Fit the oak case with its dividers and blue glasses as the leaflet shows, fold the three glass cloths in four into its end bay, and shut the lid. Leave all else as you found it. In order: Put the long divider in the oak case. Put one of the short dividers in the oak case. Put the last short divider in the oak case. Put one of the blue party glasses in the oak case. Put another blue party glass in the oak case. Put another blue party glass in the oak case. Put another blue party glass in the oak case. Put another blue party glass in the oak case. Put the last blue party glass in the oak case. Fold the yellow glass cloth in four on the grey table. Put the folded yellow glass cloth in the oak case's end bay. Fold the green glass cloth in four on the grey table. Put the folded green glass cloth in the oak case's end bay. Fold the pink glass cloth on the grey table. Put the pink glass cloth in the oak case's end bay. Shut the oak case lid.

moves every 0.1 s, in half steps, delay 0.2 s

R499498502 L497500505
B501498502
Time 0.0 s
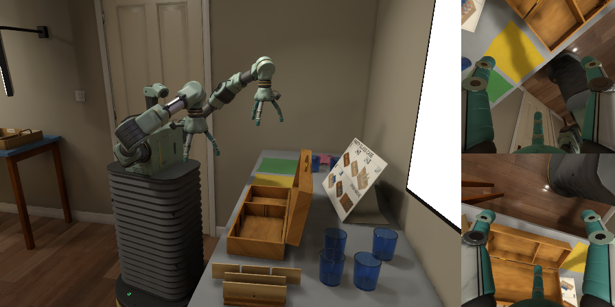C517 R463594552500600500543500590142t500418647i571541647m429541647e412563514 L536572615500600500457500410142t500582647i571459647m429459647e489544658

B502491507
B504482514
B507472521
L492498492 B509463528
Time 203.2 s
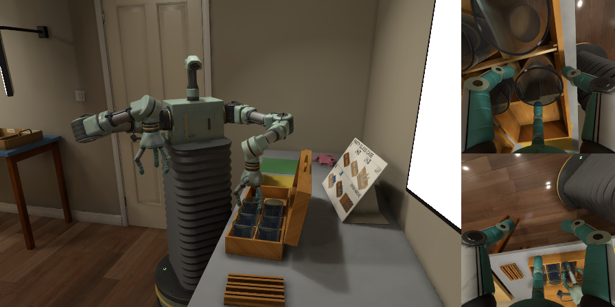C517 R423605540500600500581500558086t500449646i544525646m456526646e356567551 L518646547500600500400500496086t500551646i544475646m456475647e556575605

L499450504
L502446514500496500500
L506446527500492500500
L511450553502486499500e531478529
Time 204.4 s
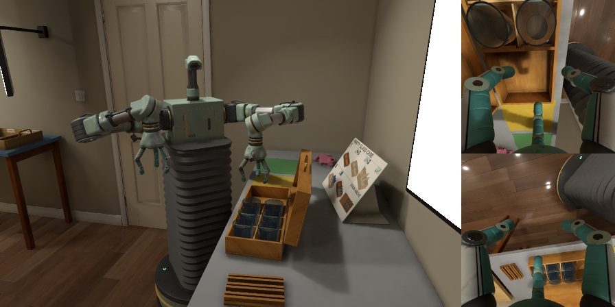C517 R423605540500600500581500558086t500449646i544525646m456526646e356567551 L524625573500600499404500472086t500551646i544475646m456475646e573564624

L511480553502486501500
L507488531
hold
hold
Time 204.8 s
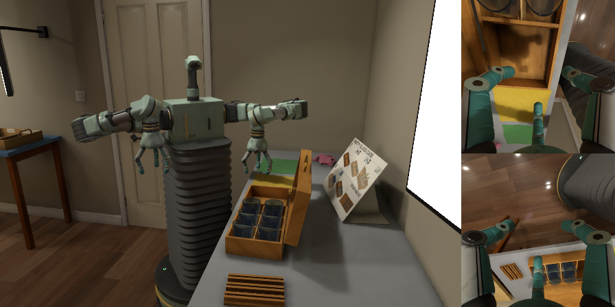C517 R423605540500600500581500558086t500449646i544525646m456526646e356567551 L526622582500600500407500463086t500551646i544475646m456475646e577563630

hold
hold
B499502505
B497505513
B495509525
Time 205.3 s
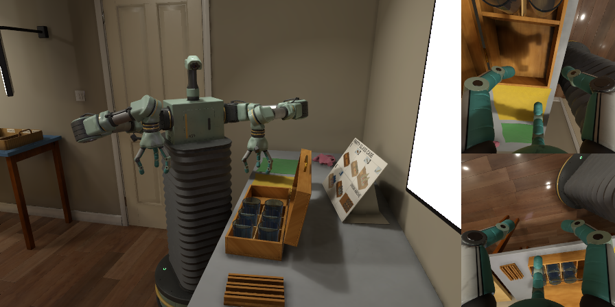C517 R423605540500600500581500558086t500449646i544525646m456526646e356567551 L526622583500600500407500463086t500551646i544475646m456475646e578563631

L504498507 B492513536
B489517547
B487521556
B485524564
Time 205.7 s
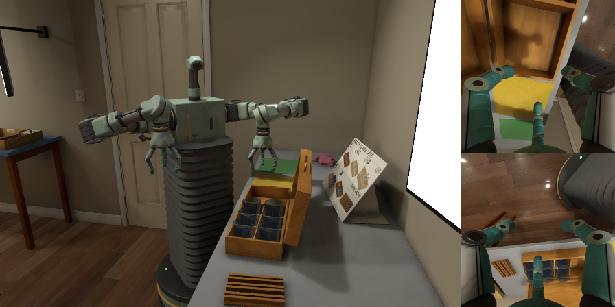C517 R437605543501600500575500566086t500449646i544525646m456526646e371567547 L537622596500600501411500454086t500551646i544475646m456475646e583563649

B483526571
B482527577
B481529582
B480530585
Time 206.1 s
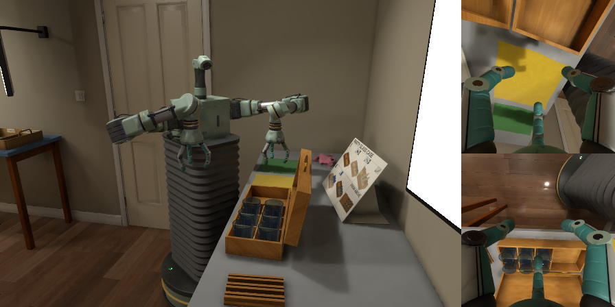C517 R463605552500600500564500577086t500449646i544525646m456526646e392567546 L552622621500600501420500440086t500551646i544475646m456475646e588563676

B479531587
B479531586
B480530585
B481529581
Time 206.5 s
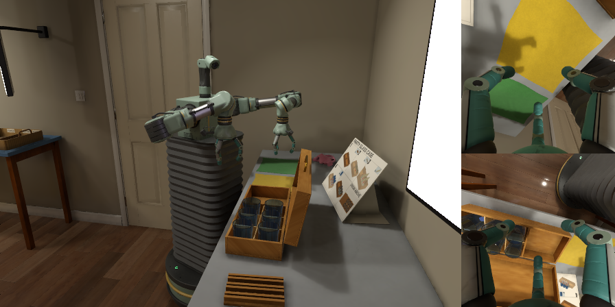C517 R495605572500600500544500590086t500449646i544525646m456526646e427567549 L565622660500600500437500423086t500551646i544475646m456475646e588563721

B482527577
B483525570
B485522563
B488520554
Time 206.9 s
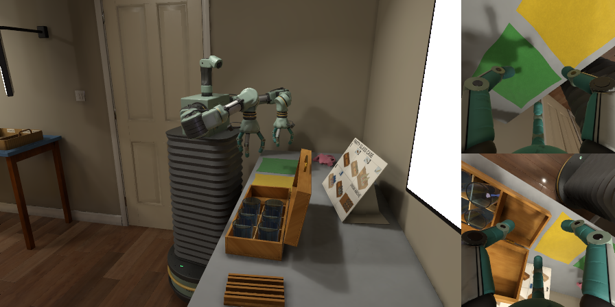C517 R523604600500600500520500598086t500449646i544525646m456526646e467567563 L569622703499600500457500410086t500551646i544475646m456475646e574563773

B490517545
B492513534
B495508523
B498504512
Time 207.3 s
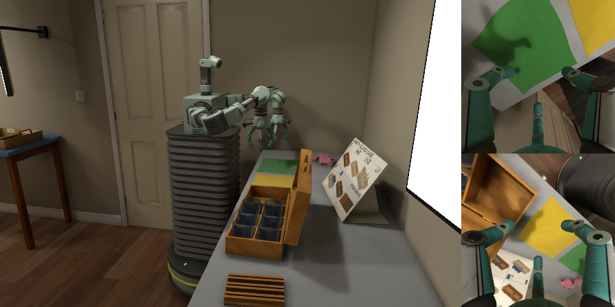C517 R534604618500600500507500600086t500449646i544525646m456526646e484567574 L567622726499600500470500405086t500551646i544475646m456475646e563563796

hold
hold
hold
hold
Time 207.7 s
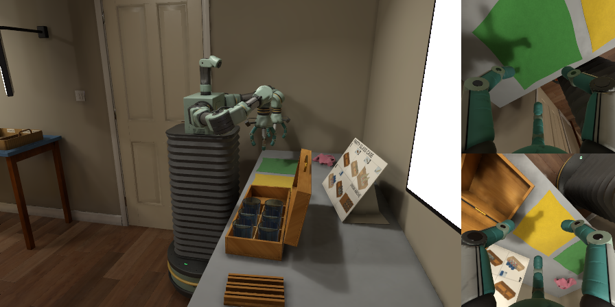C517 R536605621500600500505500600086t500449646i544525646m456526646e487567576 L566622729500600500472500404086t500551646i544475646m456475646e561563799

hold
hold
hold
hold
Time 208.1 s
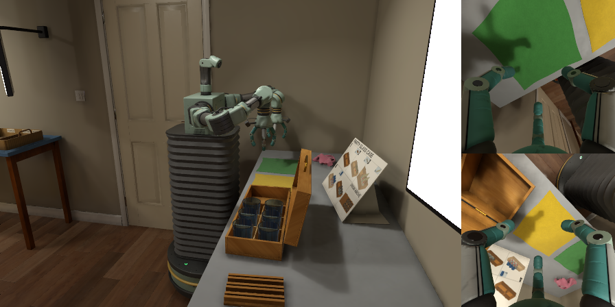C517 R536604621501600500505500600086t500449646i544525646m456526646e486567575 L566622729500600500472500404086t500551646i544475646m456475646e561563799

R501500502500496500500t500502500i498499500m502499500 L499498498t500498500i498501500m502501500
R503500503500492500500t500510500i491495500m509495500 L499500496t500489500i491505500m509505500
R505504505500482500500t500512500i490494500m511494500 L502502491500498500500t500488500i489506500m510506500
R510506507500474500500t500512500i490494500m511494500 L505506488t500488500i489506500m510506500
R517510508500464500500t500512500i490494500m510494500 L509508481500496500500t500489500i490506500m510506500
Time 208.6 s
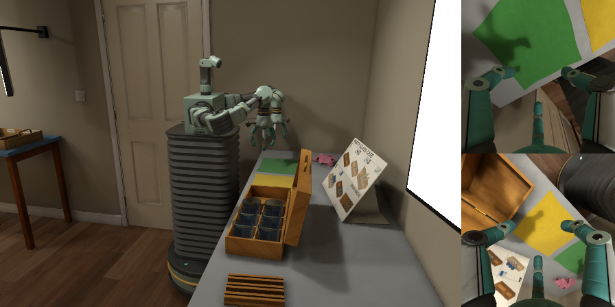C517 R536605621500600500503500600076t500454646i540523647m460523646e487567575 L566622729500600500472500404075t500545646i540477646m460477647e561563798

R519514509500456500500t500512500i490494500m510494500 L509510474500496500500t500489500i490506500m510506500
R521516509500452500500t500503499i496497499m504498499 L514514467500494500500t500498500i496502499m504502499
R522516511499450498500t500512496i484491494m516491495 L514516463500494500500t500489496i484509494m516509494
R524516510499452498500t500501500i499499500m502499500 L517520458499494498500t500499500i499501500m502501500
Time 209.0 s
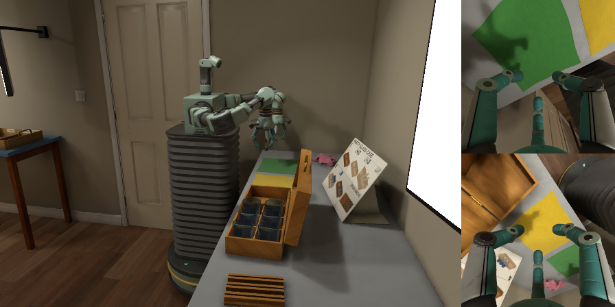C517 R539606621500600500487500599051t500468647i529517647m471517646e488567576 L568623726499600500473500404051t500533646i529483646m470483647e562563796

R524516510499452498500t500511497i487493496m512493496 L520520453499492498500t500489497i488507496m513507496
R524516510500452500500t500497502i504502503m496502503 L521520450499492498500t500502502i504498503m496498503
R521516509500450500500t500505499i493496498m507496498 L521522450500492500500t500496499i493504498m507504498
R523514508500450500500t500495503i506504503m494503503 L521522450498492501500t500504503i506497503m494497503
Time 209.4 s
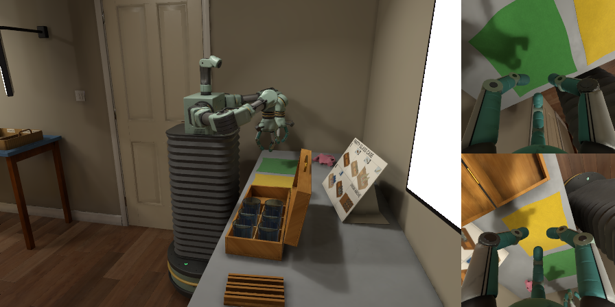C517 R543610623501600500458500591029t500476644i519511644m481511644e492567578 L571627718500600501477500403030t500525644i519489644m481489644e565566787

R522514511500450500500 L521522450498492501500
R522514511500452500500 L521522450498492499500
R522516511499452498500t500498500 L521522450499492498500t500501500
R524516510499452498500 L519522451499492498500i501499500
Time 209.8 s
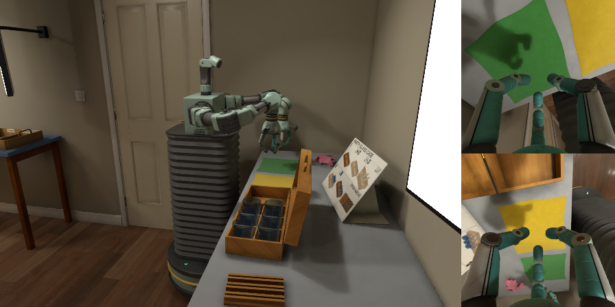C517 R547612623500600501438500578035t500474647i521512646m478512646e494567579 L574630711499600500481500402035t500527647i522488646m479488646e566568781

R524516510499450498500 L521520450499492498500
R524516510500450500500 L521522450500492500500
R522516511498450501500 L521522450500492500500
R522514511498452501500 L521522450500492500500
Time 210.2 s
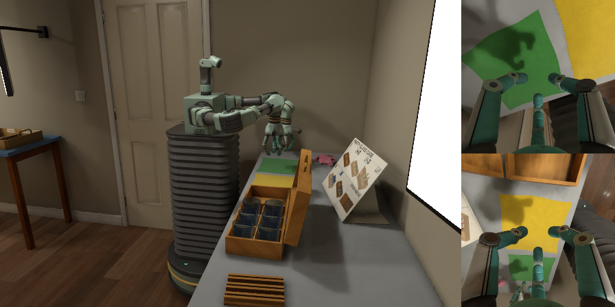C517 R550615625500600501419500559040t500472647i524514647m476514647e497567580 L578634703500600500486500401039t500528647i524486646m476486647e567570772

R522514511499452498500 L521522450499492498500
R522514511499452498500 L521520450499492498500
R524516510500452500500 L521522450499492498500
R524516510500450500500 L521520450499492498500
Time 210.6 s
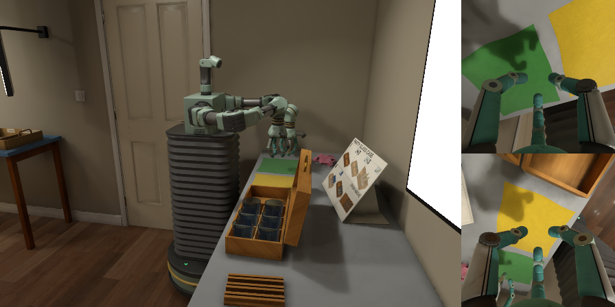C517 R555618626500600500405500532040t500472647i524514647m476514647e500567582 L582638694499600501490500400040t500528647i524486646m476486647e568574761

R524516510500450500500 L521522450498492499500
R524514510500450500500 L522522452498492499500
R524516510499452498500 L520522453498492501500
R523520506499452498500 L519520451500492500500
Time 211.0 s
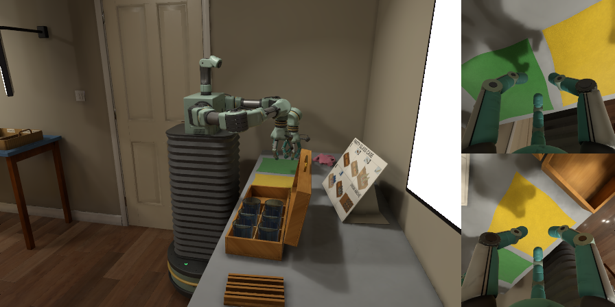C517 R558621627500600500400500509040t500472647i524514647m476514647e503567584 L585641686500600501494501400040t500528647i524486646m476486647e567575754

R525524501499452498500 L520520453500492500500
R526532495500452500500 L519520455499492498500
R530536489500450500500 L518522460499492498500
R531542485500450500500 L515522467
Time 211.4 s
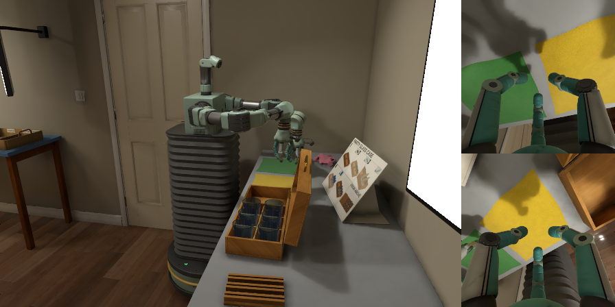C517 R563625627500600500402500479040t500472647i524514647m476514647e506568586 L589646677499600500499500400040t500528647i524486646m476486647e564579742

R532544483500450500500 L513522471499496498500
R532544481499452498500 L509520479499496498500
R532546481499452498500 L506520484
R532546481499452498500 L504520491
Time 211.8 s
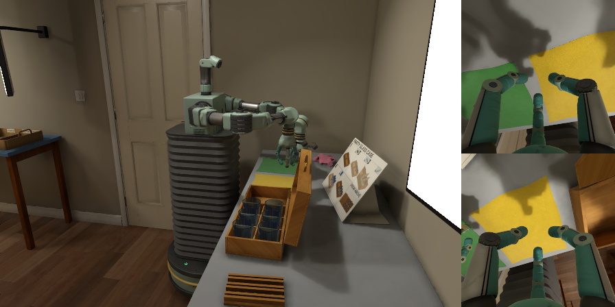C517 R568632625500600501411500454040t500472647i524514647m476514647e509570588 L592650671500600500502500400040t500528647i524486646m476486647e562581735

R532546481499450498500 L500520494
R532546481500450500500 L499520498
R532544481500452500500 L498520501
R530544481500454500500 L497520503
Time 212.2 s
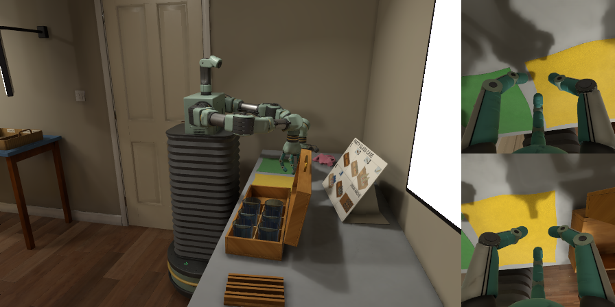C517 R573639622500600500424500435040t500472647i524514647m476514647e510572589 L593653669500600500504500400040t500528647i524486646m476486647e561583732

R528544482499458498500 L497520503
R521544486499466498500 L497520503
R515544487499476498500 L497520503
R507542488499486498500 L497518503
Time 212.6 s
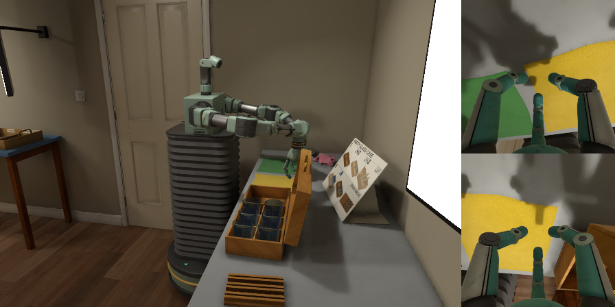C517 R578646618499600501443500418040t500472647i524514647m476514647e513575592 L593656669500600500504500400040t500528647i524486646m476486647e560585731

R502542491 L497518503
R498542492 L497516503
R496540493 L497514505
R496538493 L497510505
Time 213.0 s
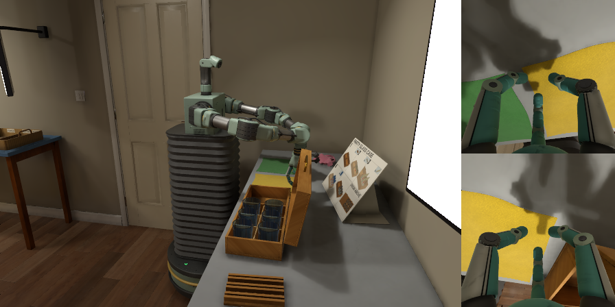C517 R580654616500600501453501412040t500472647i524514647m476514647e514579593 L593660669500600500504500400040t500528647i524486646m476486647e559588731

R496532495 L497508505
R497526497 L497504503
R498516499 L497502503
hold
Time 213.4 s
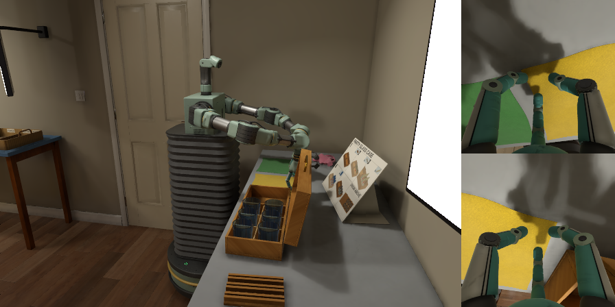C517 R580661614500600501453501412040t500472647i524514647m476514647e514584593 L593662669500600500504500400040t500528647i524486646m476486647e559589730

hold
hold
hold
hold
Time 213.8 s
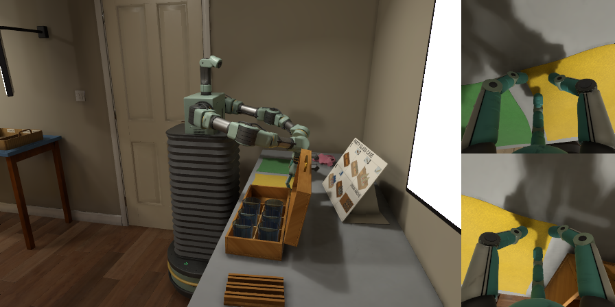C517 R580663614500600501453501412040t500472647i524514647m476514647e514585593 L593663669500600500504500400040t500528647i524486646m476486647e559590730

hold
hold
R497496505
L495496505
hold
R499496502
L497496503
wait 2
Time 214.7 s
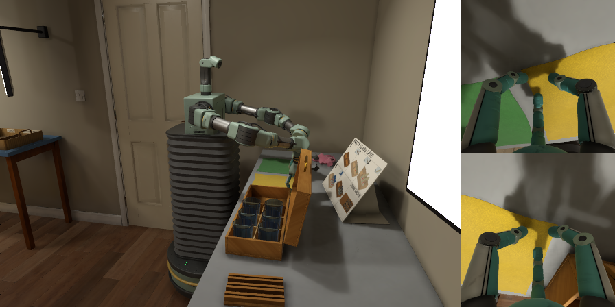C517 R580663614500600501453501412040t500472647i524514647m476514647e514585593 L593663669500600500504500400040t500528647i524486646m476486647e559590731

R499498502 L497498503
R497500503498498501500 L497500503
R497502503 L497502503
R497504503 L497504503
R499504502 L497506503
R498504501 L497506503
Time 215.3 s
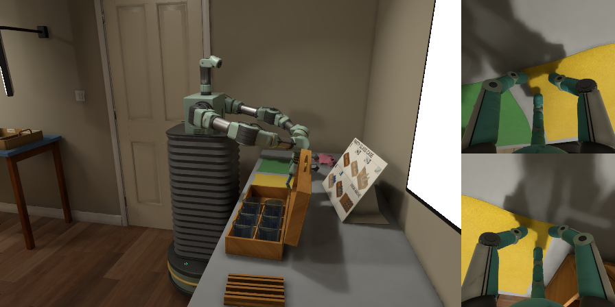C517 R580663614500600500454500411040t500472647i524514647m476514647e515585594 L593663669500600500504500400040t500528647i524486646m476486647e559590730

R498504501 L499506504
R496504501 L499504504
R497504503 L497504505
R499504502 L497504503
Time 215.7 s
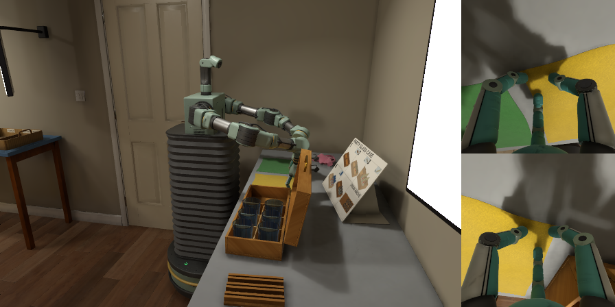C517 R580664614500600500454500411040t500472647i524514647m476514647e515585594 L593664669500600500504500400040t500528647i524486646m476486647e559590730

R499502502 L497504503500498500500
R499502502
hold
hold
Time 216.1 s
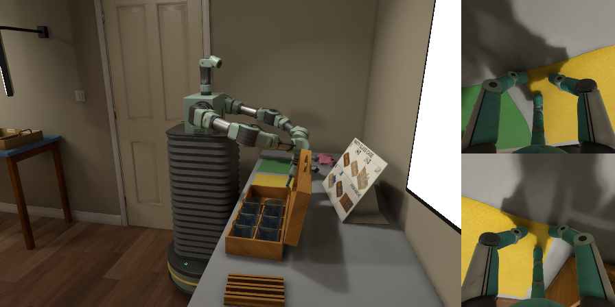C517 R580665614500600500454500411040t500472647i524514647m476514647e515586594 L593665669500600500504500400039t500528647i524486646m476486647e559591730

hold
Rt500505500i496497500m504498500 Lt500495500i496502500m504502500
hold
Rt500505500i496497500m504498500 Lt500495500
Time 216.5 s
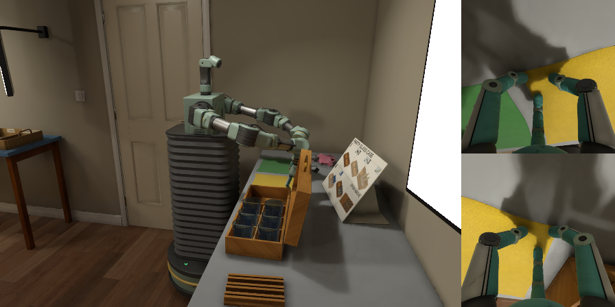C517 R580665614500600500454500411039t500473647i523514647m476514647e515586594 L593665669500600500504500400038t500527647i524486646m477486646e558591729

Rt500505500i496497500m504498500 Lt500495500i496502500m504502500
Rt500505500i496497500m504498500 Lt500494499i496502500m504503500
Rt500506500i496497500m504498500 Li496502500
Rt500504499i496497500m504497500 Lt500499499i496502500m504503500
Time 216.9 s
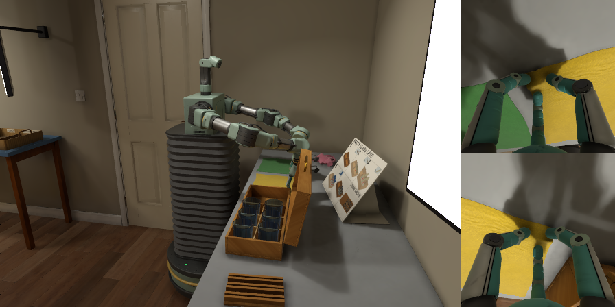C517 R580665614500600500454500411030t500477647i519511647m480512647e515586594 L593665669500600500504500400030t500524647i520489646m481488646e558591729

Rt500501499i496498500m504497500 Li496502500m504502500
Ri496498500m504497500 L498502507501500502500i496502500m504502500
Ri496498500m505498500 Li496502500m504502500
Ri496498500m505498500 Li496502500m504502500
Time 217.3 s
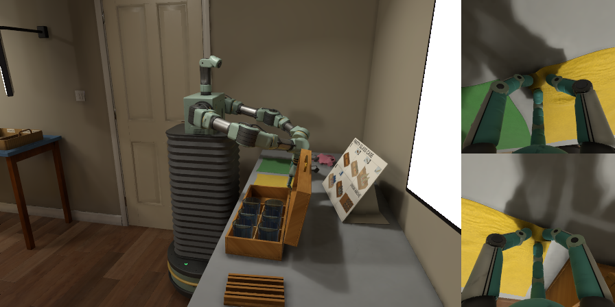C517 R580665615500600500454500411020t500479647i514508646m485508647e515586594 L593665669500600500504500400022t500524647i515491646m486492646e558591730

Ri496498500m505498500 L497502505500500500500t500499500i497502500m504502500
Ri496498500m504498500 Li497502500m504502500
Ri496498500m504498500 Li497502500m504502500
Ri496498500m504498500 Li497502501
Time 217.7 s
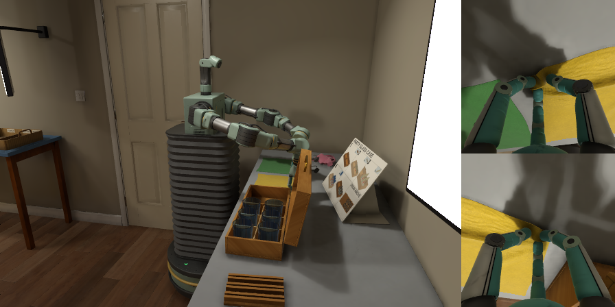C517 R580665614500600500454500411014t500478647i510506646m490506647e515586594 L593665669500600500504500400017t500524647i511493646m489494646e558591729

Ri496498500m505498500 Li496502500m504502500
R496502501i495497500m505498500 Li496502500m504502500
Rt500501500i497499499m503499499 Li495502500m505502500
Rt500512495i484491489m516492489 Li496501500m501500500
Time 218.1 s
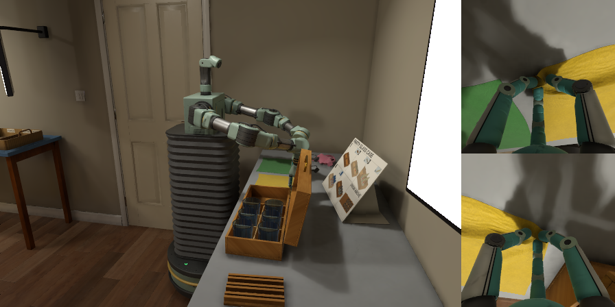C517 R580665614500600500454500411011t500479646i508504648m491504648e515586594 L593665669500600500504500400012t500523647i509496647m492496647e558591730

Rt500522489i472485477m529485477 Lt500489496i485507491m515507491
Rt500527484i465482467m535482467 Lt500478490i473514479m527514479
Rt500522487i466484469m535484469 Lt500472484i466518468m535518468
Rt500520488
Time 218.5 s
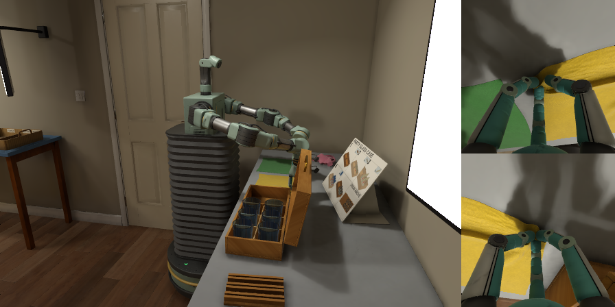C517 R580665614500600500454500411004t500486643i508500646m492500646e515586594 L593665669500600500504500400006t500518645i507499647m492499647e558591730

Ri466485470m534485470 Lt500480488
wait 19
R497498503 L497498503
R497496503 L496494501
R498492507 L496490499
R498486509 L496486499
R499482511 L494482500
R497478511 L492478500
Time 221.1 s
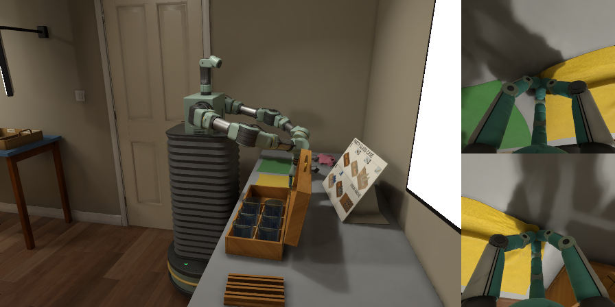C517 R580665615500600500454500411002t500488643i507500646m492500646e515586594 L593665669500600500504500400002t500513643i507501645m493501645e558591729

R493476510 L490474501
R488474510 L487472504
R485470506 L483468505
R481468507 L481468507e506490515
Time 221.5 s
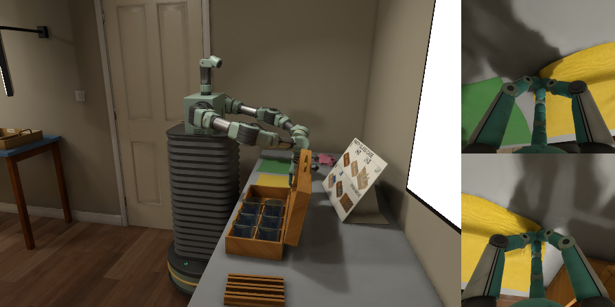C517 R579662616500600500454500411002t500488643i507500646m492500646e515584593 L592662668500600500504500400002t500513643i507501645m493501645e559589730

R481466507 L479468506e505494511
R479466508 L479468508
R481466507 L479466508
R481466505 L481468507
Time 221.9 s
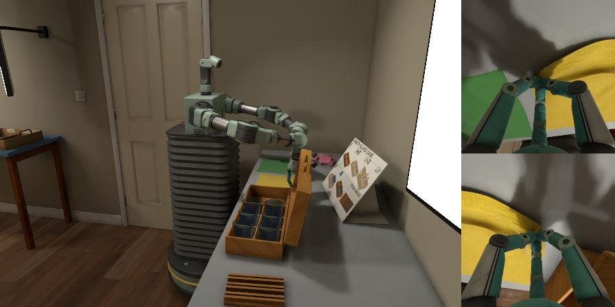C517 R577658617500600500454500411002t500488643i507500646m493500646e513582592 L590658669500600500504500400002t500513643i507501645m493501645e560587733

R483470507 L483470505
R487476504501500502500 L487478504
R491484505 L490484503
hold
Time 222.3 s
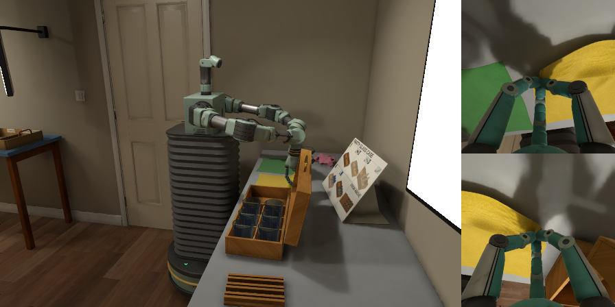C517 R575654617500600500454500411002t500488643i507500646m493500646e511579590 L587654670500600500504500400002t500513643i507501645m493501645e562585735

hold
hold
hold
hold
hold
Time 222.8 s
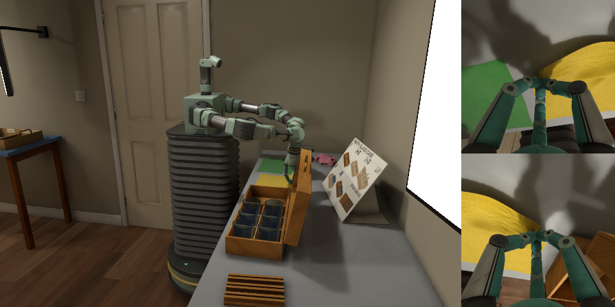C517 R574652618499600500454500411002t500488643i507500646m493500646e511578590 L586652670500600500504500400002t500513643i507501645m493501645e562584736

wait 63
R495494504499500498500 L495496504499500498500
R489492505 L489492505
R481486505499500496500 L481486507499500496500
R473480508498500494500 L474480510499500496500
R465476510498500492500 L466476512498500494500
R458472512498500492500 L458472514500500492500
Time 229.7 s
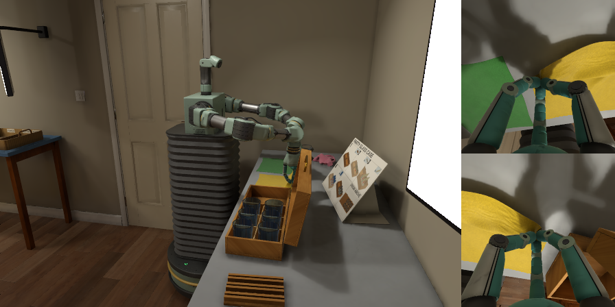C517 R572651618500600500454500411002t500488643i507500646m493500646e510577589 L585651670501600500504500400002t500513643i507501645m493501645e562583737

R454470515498500492500 L454470515500500492500
R452468514498502492500 L452470516500500492500
R452470514498502492500 L454472515498500492500
R452476514498500492500 L452476516498500492500
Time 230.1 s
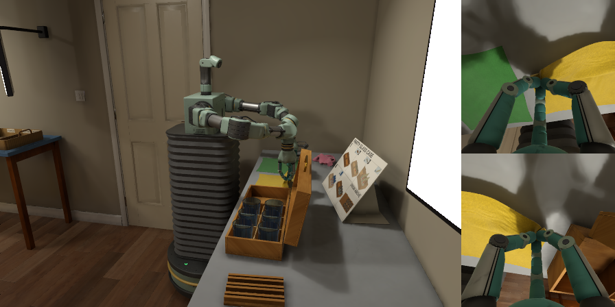C517 R566647620505600499454501411002t500488643i507500646m493500646e505576585 L579647672505600499504499400002t500513643i507501645m493501645e564581741

R450484514498500492500 L452484516498500492500
R451492516498500492500 L451494516498500492500
R449500517497500490500 L448502515497500490500
R449508517499500490500 L448508515497500490500
